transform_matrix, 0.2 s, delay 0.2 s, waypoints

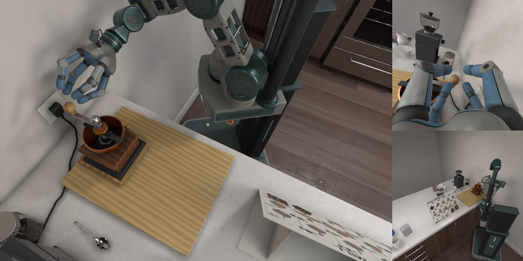R 557 219 1164, 64 73 -23, 61 -67 -43, 41, tips 0 -30 157, 30 0 157, 0 30 157, -31 0 158. Base. Camera 298 696 1699, -8 -49 -87, -99 15 1
matrix: 0.473 0.606 0.640 0.557 -0.134 -0.668 0.732 0.219 0.871 -0.432 -0.235 1.164; gripper: 0.041; thumb: 0.000 -0.030 0.157; index: 0.030 0.000 0.157; middle: 0.000 0.030 0.157; ring: -0.031 0.000 0.158
base: 0.000 0.000 0.000

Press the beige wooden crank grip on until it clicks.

matrix: 0.371 0.710 0.599 0.565 0.316 -0.703 0.638 0.228 0.873 -0.048 -0.485 1.184; thumb: 0.000 -0.031 0.157
base: 0.001 0.000 -0.001
